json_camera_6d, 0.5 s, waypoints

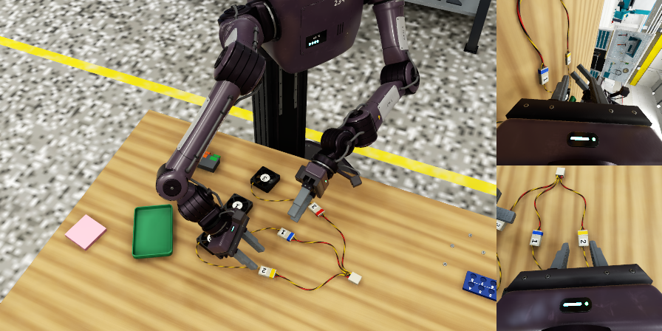R 17 217 1450, 64 63 43, -34 74 -58, 40. L 112 117 1461, -52 84 -17, -20 -31 -93, 40. Camera 1308, -5 -63 -78
{"right": {"position": [0.017, 0.217, 1.450], "rotation": [0.686, -0.227, -0.691, -0.340, 0.740, -0.580], "gripper": 0.040}, "left": {"position": [0.112, 0.117, 1.461], "rotation": [0.830, 0.453, -0.325, -0.196, -0.309, -0.931], "gripper": 0.040}}

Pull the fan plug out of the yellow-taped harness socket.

{"right": {"position": [0.024, 0.235, 1.456], "rotation": [0.683, -0.220, -0.696, -0.348, 0.740, -0.576], "gripper": 0.036}, "left": {"position": [0.112, 0.118, 1.461], "rotation": [0.830, 0.454, -0.324, -0.195, -0.308, -0.931], "gripper": 0.040}}
